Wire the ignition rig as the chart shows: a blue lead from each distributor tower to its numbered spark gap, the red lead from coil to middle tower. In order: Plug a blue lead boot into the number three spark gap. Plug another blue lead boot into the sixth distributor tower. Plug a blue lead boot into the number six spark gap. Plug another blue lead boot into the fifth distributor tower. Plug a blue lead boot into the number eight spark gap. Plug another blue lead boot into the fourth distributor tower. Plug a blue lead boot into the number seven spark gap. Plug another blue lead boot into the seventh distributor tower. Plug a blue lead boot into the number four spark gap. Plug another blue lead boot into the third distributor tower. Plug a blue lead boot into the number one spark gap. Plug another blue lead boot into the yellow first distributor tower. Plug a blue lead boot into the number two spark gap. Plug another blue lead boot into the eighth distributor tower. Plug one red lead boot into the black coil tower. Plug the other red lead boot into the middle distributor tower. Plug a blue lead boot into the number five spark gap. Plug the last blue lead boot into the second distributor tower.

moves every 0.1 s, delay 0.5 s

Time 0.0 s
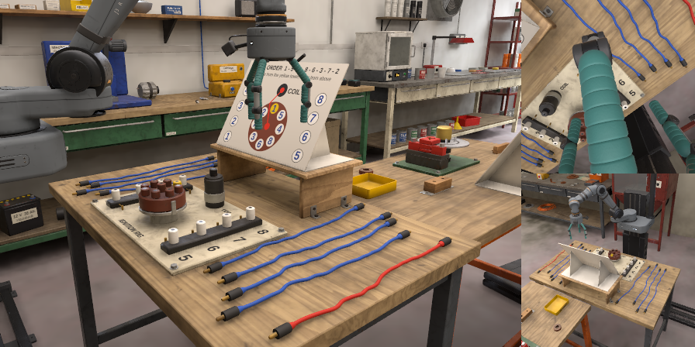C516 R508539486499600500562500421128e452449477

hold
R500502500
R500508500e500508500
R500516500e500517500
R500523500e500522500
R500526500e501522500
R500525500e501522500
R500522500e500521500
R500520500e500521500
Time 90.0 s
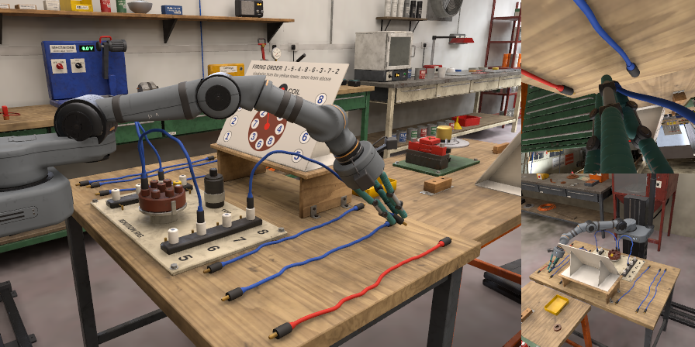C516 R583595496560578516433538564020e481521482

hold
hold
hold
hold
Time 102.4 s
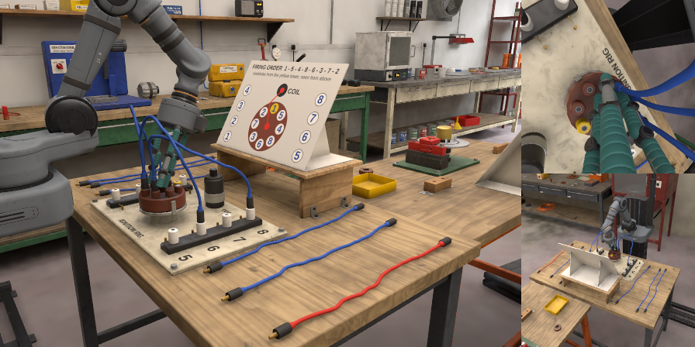C516 R440577505471590467443456431026e422470509

R502493503
R505485506500500500510
R508474509
R512465512500500499500
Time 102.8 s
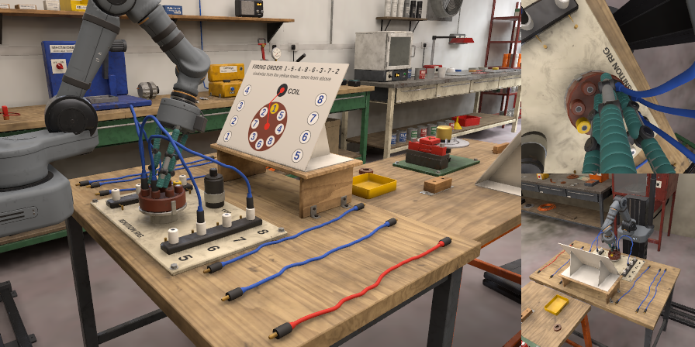C516 R440577505472590468442457430026e422469509

R520457514502498497500
R528452515505496495500
R537452514508494491500
R543455511510491488500e494497491
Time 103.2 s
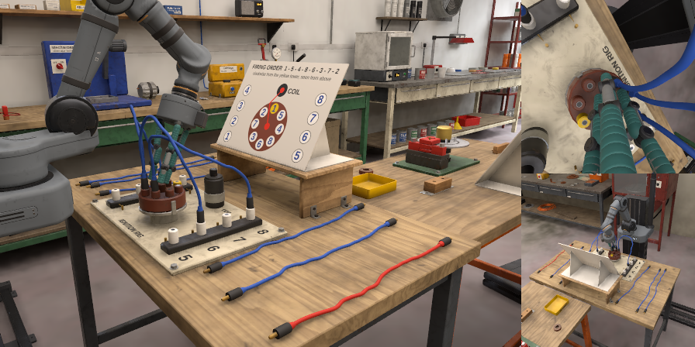C516 R441573506472591468442458430026e421469508

R545457509510489486500
R547459508510489485500
R551464500509487486500
R554472489507485489500
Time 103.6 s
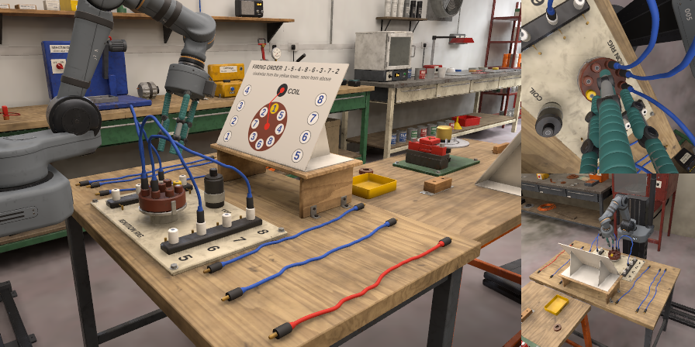C516 R449555512478593471442463427036e417466505

R549489474502485495500
R541507462498485502500
R532521454495487508500
R523530450494489512500
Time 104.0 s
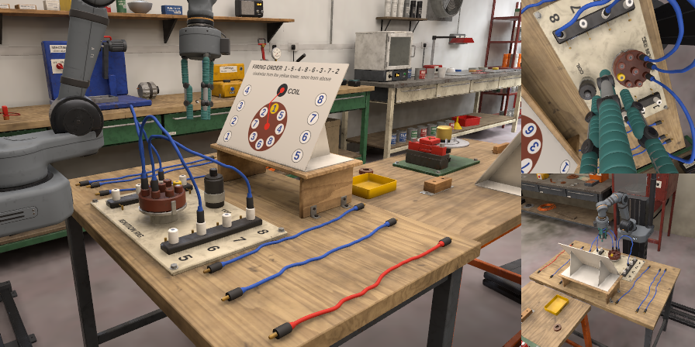C516 R468536517500599485449487415036e416465501

R517534450493490514500
R514534450493491515500
R514535451493492515500
R514536450494492515500
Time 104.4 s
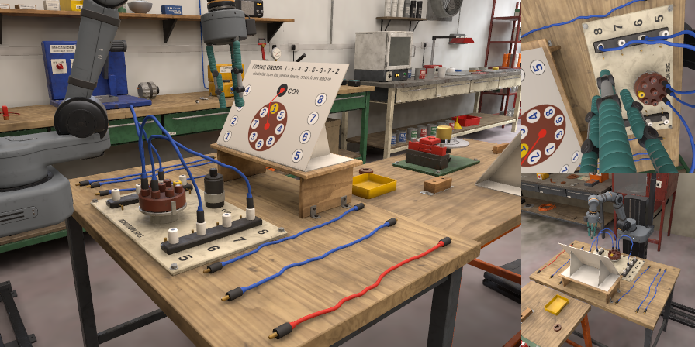C516 R489530507509599490469494405036e427467495

R514535451495492516500
R514534451495492516500
R514535451495491516500
R514535451495492516500
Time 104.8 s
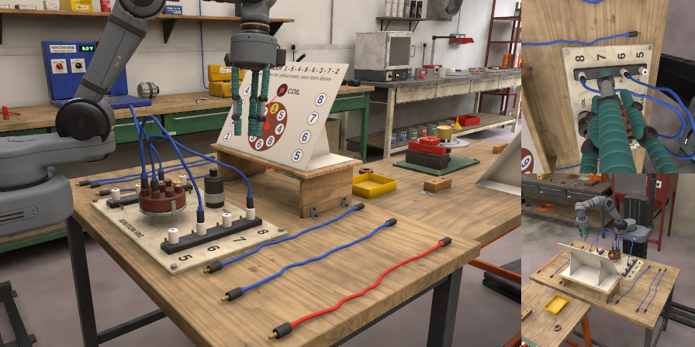C516 R497544485490598481487480403036e446473488

R511538453496493515500
R507540457498494513500
R501538467498496509500
R496534477499497504500
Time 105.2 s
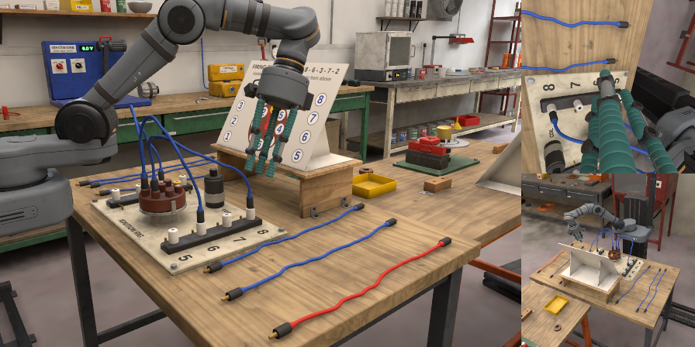C516 R503560464469590470505470405036e467487479

R495526487499498501500
R495518494
R498509498
hold
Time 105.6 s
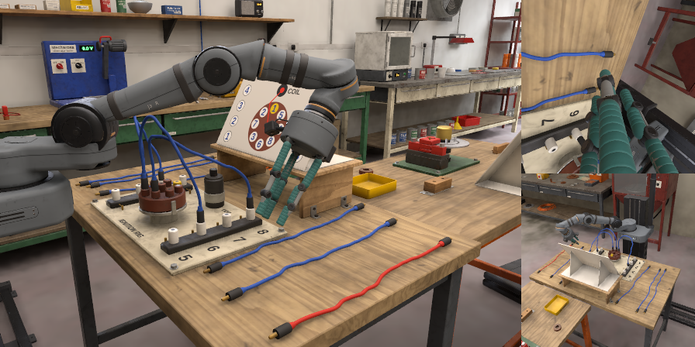C516 R507577443453579462523469408036e484512468

hold
hold
hold
R495504498499500501500
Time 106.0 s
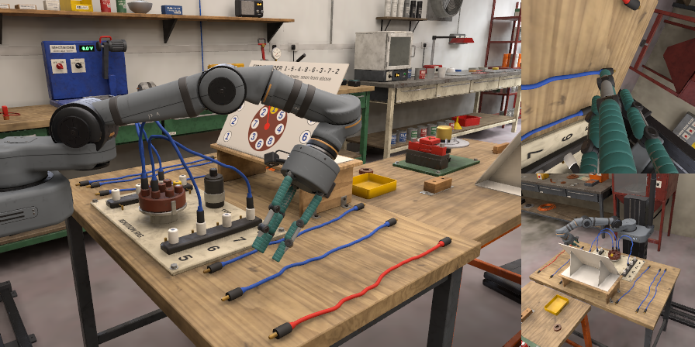C516 R505589436450576459527468409036e485517466

R489509495498499503500
R484514492497499504500
R481517490497499503500
R481517489497499503500
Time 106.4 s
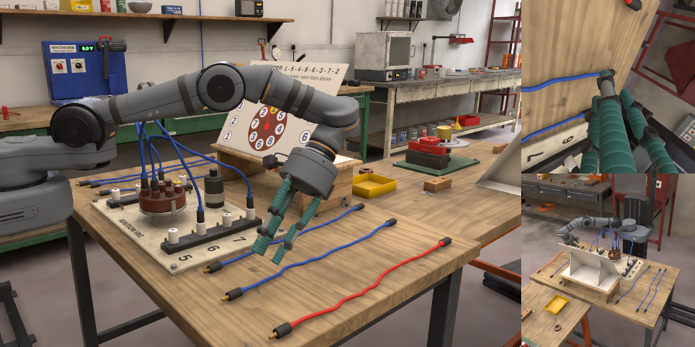C516 R505589436450577459526468409036e485516466

R484516491
R488514492499500501500
R491510493
R495507495
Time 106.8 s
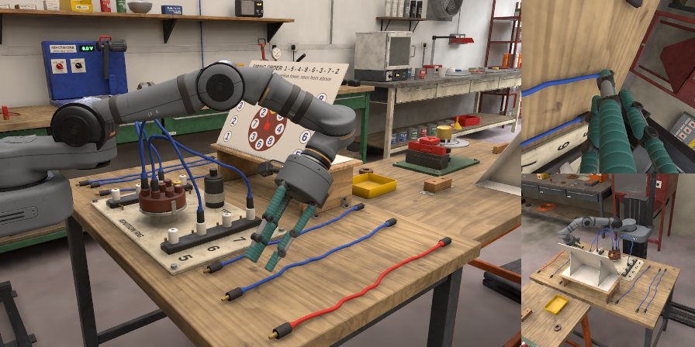C516 R501593434448574456529467410036e484516466

R497504497500500499464
R498502499
R499501499
hold
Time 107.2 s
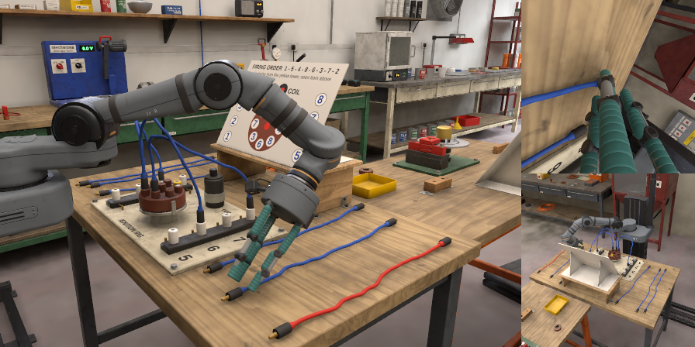C516 R494600429446570454530465411036e484515466

hold
R500500500
hold
hold
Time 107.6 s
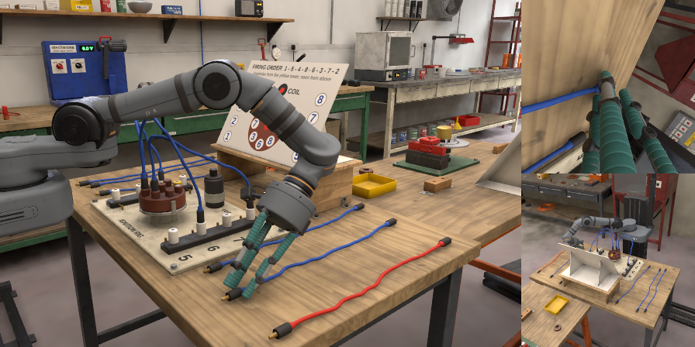C516 R492602428446571454530465411028e483515465

R500499500
R500497500
R500494500
R500491500
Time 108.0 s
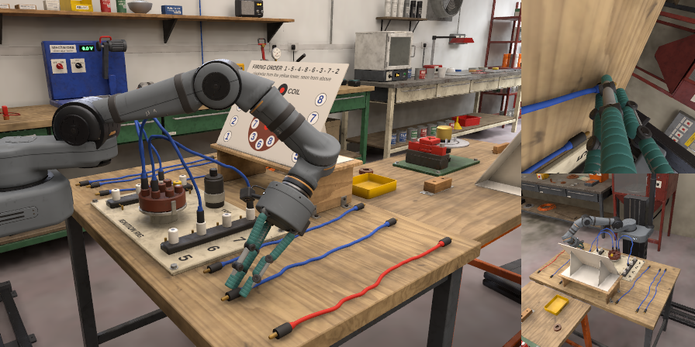C516 R492602428447571454530465411020e483515465

R500487500
R499484500500500501500
R499482500
R499484500
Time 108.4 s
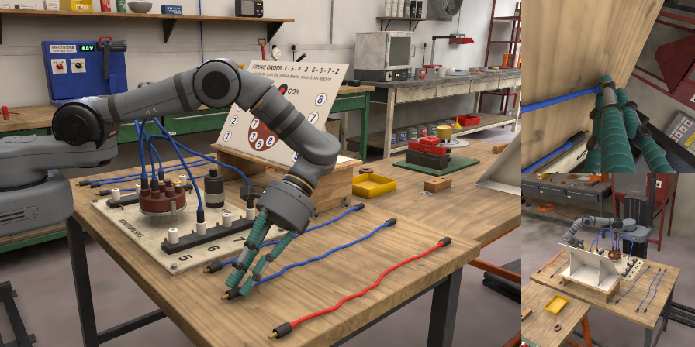C516 R492601428447571454530465411020e483514465

R500488500
R500494500
hold
hold
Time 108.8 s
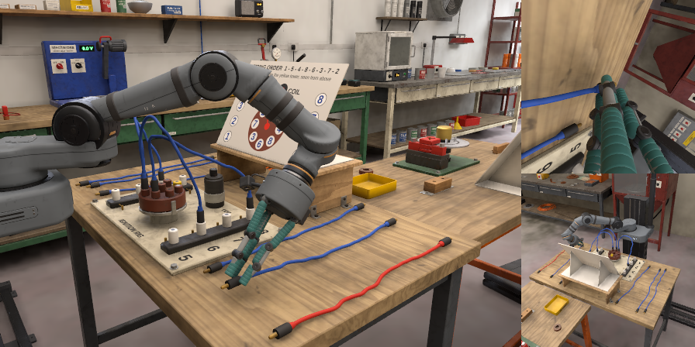C516 R492595428446571454530465411020e482511465

hold
hold
hold
hold
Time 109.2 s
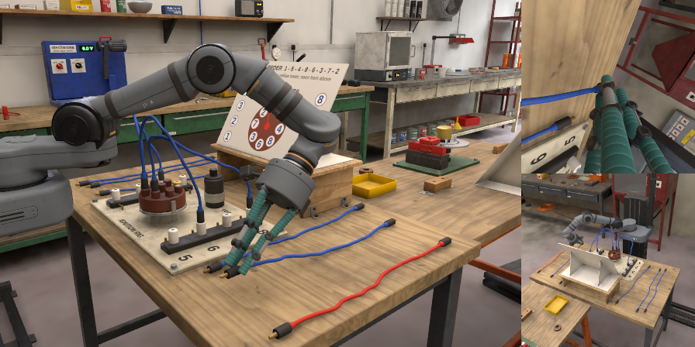C516 R492591428446570454530465411020e481507465

hold
hold
hold
hold
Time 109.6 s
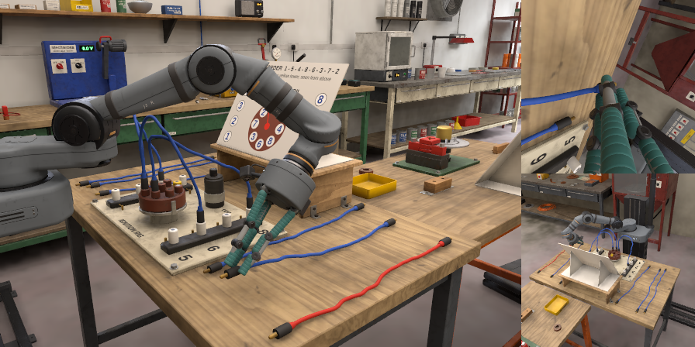C516 R492591428446570454530465411020e481508465

hold
hold
hold
hold
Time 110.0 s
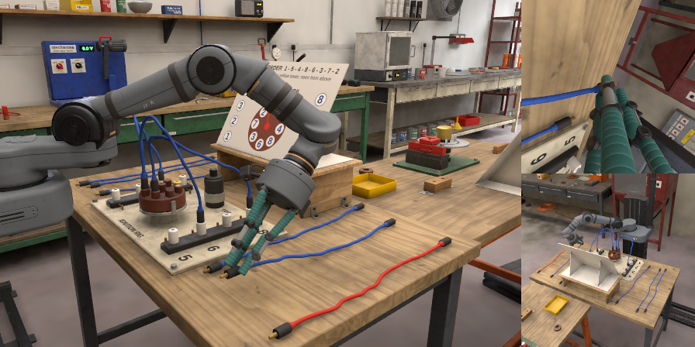C516 R492591428446570454530465411020e481508465

hold
hold
hold
hold
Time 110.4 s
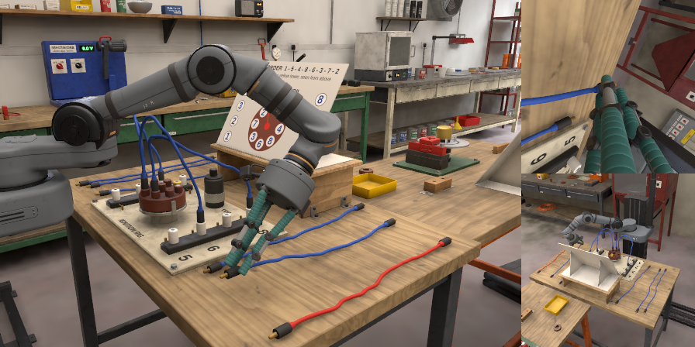C516 R492591428446570454530465411020e481508465

hold
R504497508508497502500
R509494516516493503500
R513492523522490504500
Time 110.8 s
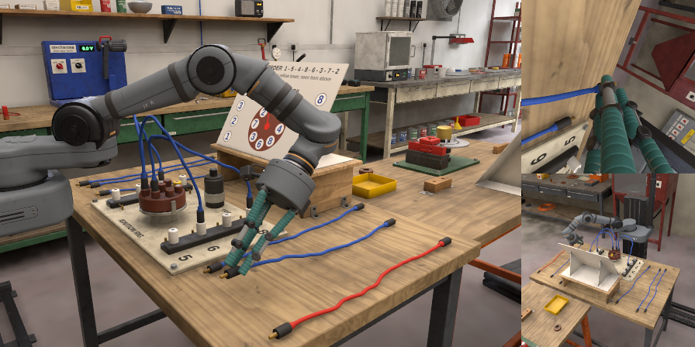C516 R492591428446570454530465411020e481508465

R514491529526488505500
R515491531529486504500
R514490531529485503500
R511490531529485502500
R507490531529486501500
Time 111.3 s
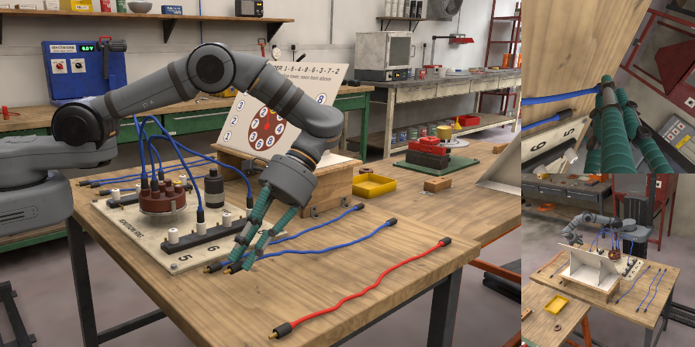C516 R494590431447574459536476410020e481507464

R504490531529485499500
R501489530529485498500
R496489530529485497500
R492489529528485495500
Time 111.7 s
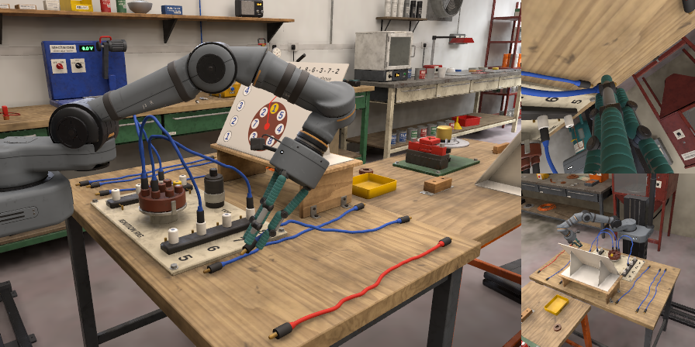C516 R500586444448583481554515418020e482507461

R488489529528486494500
R484488528528486493500
R482488527528486491500
R480489528527486490500
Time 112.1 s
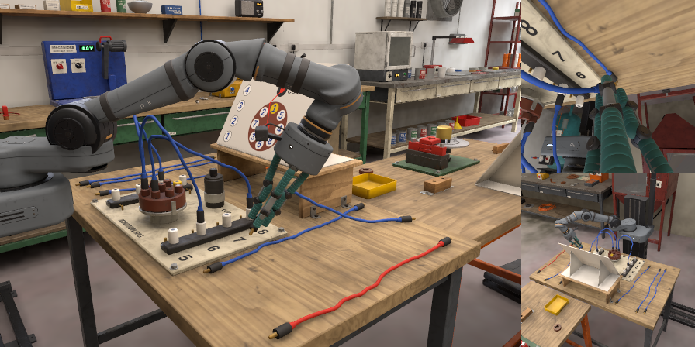C516 R502581458449586506571546446019e481505457

R478492529526487489500
R478497528523489489500
R482509523515493493500e495495505
R487519517507497497500
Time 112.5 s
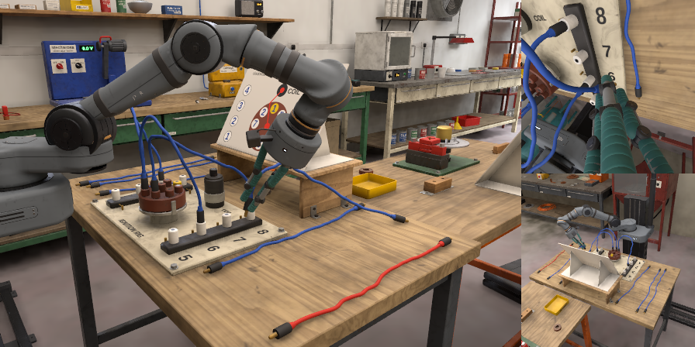C516 R497576471452582531583554485019e476496453

R493520510
R497514503
R499506500
hold
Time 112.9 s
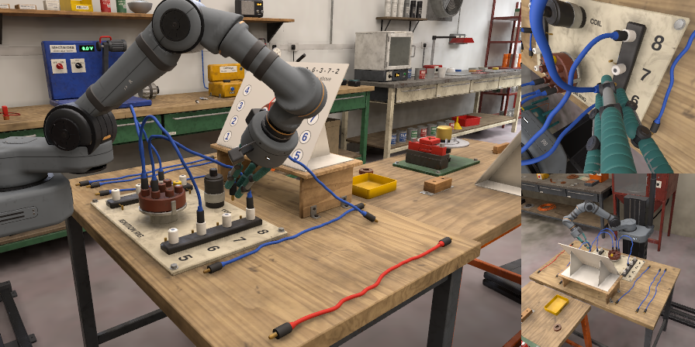C516 R487573483457573553590538521019e469488451

R500500500
hold
hold
R500502499
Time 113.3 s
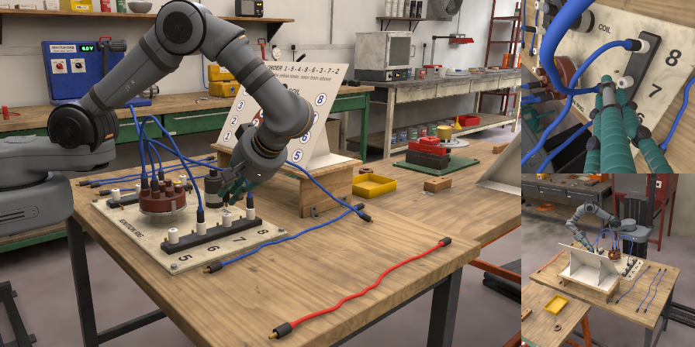C516 R484580488457570557590535525019e471490454

R500503498
R500505499
R500506499
R500506500
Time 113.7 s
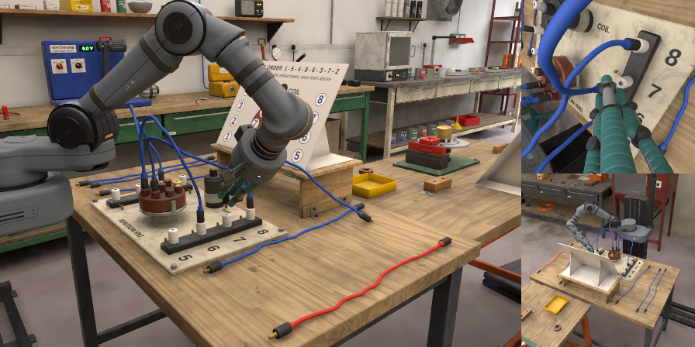C516 R484581488457571557590535525019e471490454

R500505500
R500506500
R500506500
R501504500
